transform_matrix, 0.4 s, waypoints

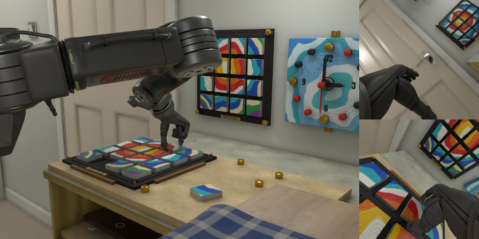R 567 -80 44, 0 0 -100, 100 0 0, 32, tips 12 8 104, 12 67 105, 5 38 53, -9 36 47, -18 35 42. L 500 380 130, 71 0 -71, -71 0 -71, 81, tips 13 10 103, 18 -89 104, 3 -90 105, -11 -90 102, -24 -88 86. Base. Camera -187 -801 344, 72 66 -21, 68 -74 -1
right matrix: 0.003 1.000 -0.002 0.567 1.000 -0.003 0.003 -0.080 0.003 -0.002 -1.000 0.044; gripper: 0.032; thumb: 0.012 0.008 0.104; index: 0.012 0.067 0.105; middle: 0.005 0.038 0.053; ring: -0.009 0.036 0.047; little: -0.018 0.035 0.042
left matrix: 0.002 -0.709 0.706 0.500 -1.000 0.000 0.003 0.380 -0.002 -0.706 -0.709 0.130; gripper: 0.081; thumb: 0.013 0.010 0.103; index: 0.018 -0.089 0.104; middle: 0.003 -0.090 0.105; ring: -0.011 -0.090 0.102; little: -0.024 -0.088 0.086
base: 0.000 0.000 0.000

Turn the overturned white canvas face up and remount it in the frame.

right matrix: 0.004 1.000 -0.001 0.566 1.000 -0.004 0.003 -0.081 0.003 -0.001 -1.000 0.043; gripper: 0.036; thumb: 0.012 0.006 0.104; index: 0.012 0.069 0.105; ring: -0.009 0.034 0.047
left matrix: 0.002 -0.708 0.706 0.500 -1.000 0.001 0.004 0.380 -0.003 -0.706 -0.708 0.130
